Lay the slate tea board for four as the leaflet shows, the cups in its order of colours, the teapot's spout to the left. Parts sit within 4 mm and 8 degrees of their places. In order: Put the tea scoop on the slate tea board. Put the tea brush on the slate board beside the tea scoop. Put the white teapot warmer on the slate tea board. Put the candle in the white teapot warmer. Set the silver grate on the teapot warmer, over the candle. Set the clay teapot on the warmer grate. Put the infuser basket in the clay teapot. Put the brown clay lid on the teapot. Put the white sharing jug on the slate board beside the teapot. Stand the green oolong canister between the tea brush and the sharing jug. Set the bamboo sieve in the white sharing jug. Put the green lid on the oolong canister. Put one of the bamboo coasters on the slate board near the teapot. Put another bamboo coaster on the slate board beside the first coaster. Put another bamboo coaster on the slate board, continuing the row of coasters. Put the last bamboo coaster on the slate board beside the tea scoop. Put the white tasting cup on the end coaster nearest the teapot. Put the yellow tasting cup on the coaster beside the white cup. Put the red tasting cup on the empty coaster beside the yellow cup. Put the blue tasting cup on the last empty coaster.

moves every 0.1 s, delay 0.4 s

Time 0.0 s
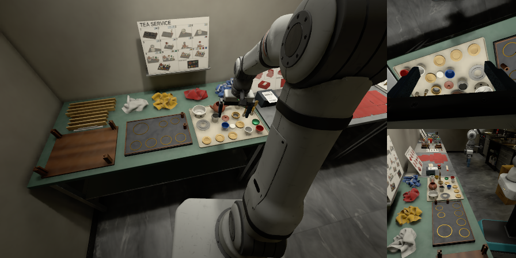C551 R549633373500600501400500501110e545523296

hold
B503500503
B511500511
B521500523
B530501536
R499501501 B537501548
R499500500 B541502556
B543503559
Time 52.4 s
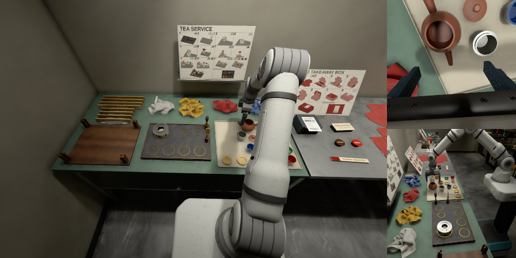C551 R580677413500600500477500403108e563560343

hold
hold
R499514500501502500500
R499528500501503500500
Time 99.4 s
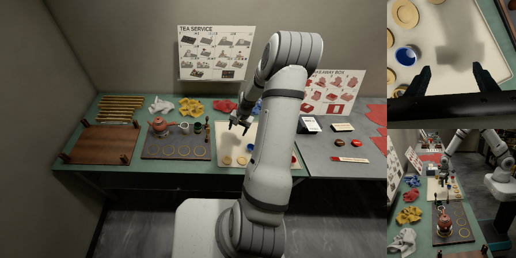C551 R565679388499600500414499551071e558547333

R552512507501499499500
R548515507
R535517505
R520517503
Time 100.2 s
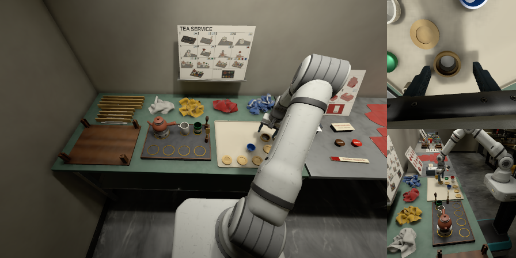C551 R612690391500600500414500551071e583562337

hold
R500510500500501500500
R500520500
R500518500
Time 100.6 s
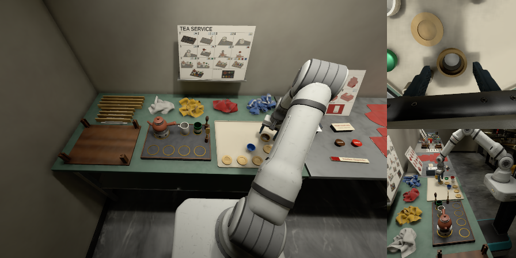C551 R615693392500600500414500551071e585565338

R500509500
hold
R500501500
R500500500500500500477
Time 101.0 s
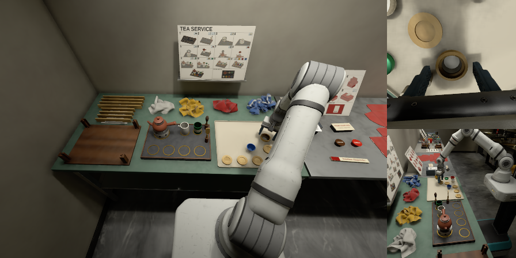C551 R615697392500600500414500551071e586567340

hold
hold
R500500500
hold
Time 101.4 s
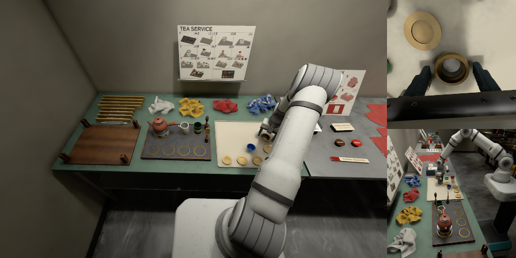C551 R615700392500600500414500551071e586569341

hold
hold
hold
R499488500
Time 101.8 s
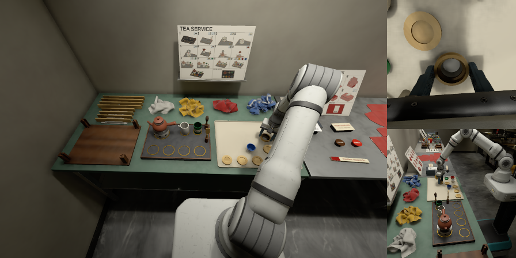C551 R615699392500600500414500551057e586569341

R496474500
R485463501
R473460502
R462466504
R455475504
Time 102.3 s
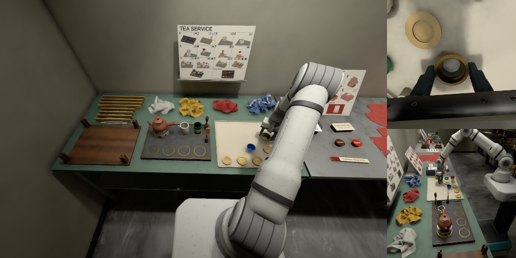C551 R614696392500600500414500551056e585568340

R450482505
R448487505
R447490505
R447492505
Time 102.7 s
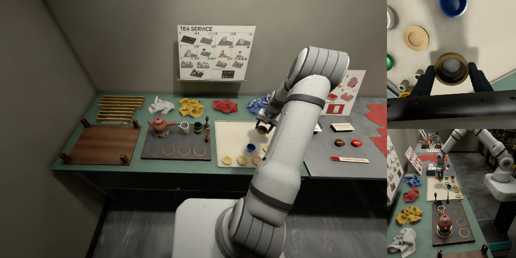C551 R601681393501600501414500551056e577556335

R447493505
R446493504
R446493505
R447493505
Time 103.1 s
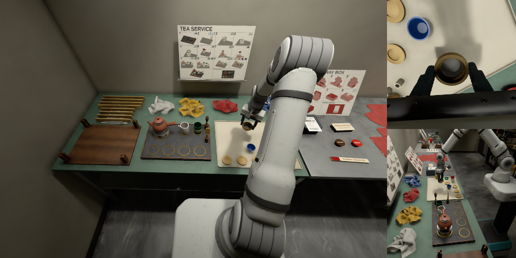C551 R578675395501600500414500551056e563549334

R447493505
R447493505
R447493505499500500500
R447493505
